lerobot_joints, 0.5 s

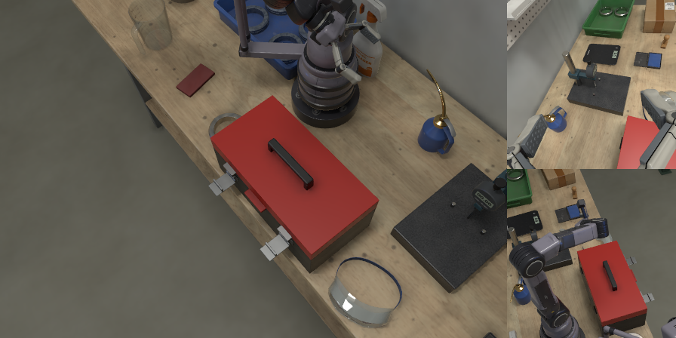R joints 22 -9 120 59 81 68, 285 67 523, 29 80 -53, 95 -31 5, 92. Camera 841 -11 1166, -45 -14 -89, -13 99 -9
{"j1.pos": 21.8, "j2.pos": -9.4, "j3.pos": 120.3, "j4.pos": 59.0, "j5.pos": 80.7, "j6.pos": 67.9, "grip.pos": 100}

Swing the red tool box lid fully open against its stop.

{"j1.pos": 22.8, "j2.pos": 5.9, "j3.pos": 106.4, "j4.pos": 50.2, "j5.pos": 85.3, "j6.pos": 58.4, "grip.pos": 100}
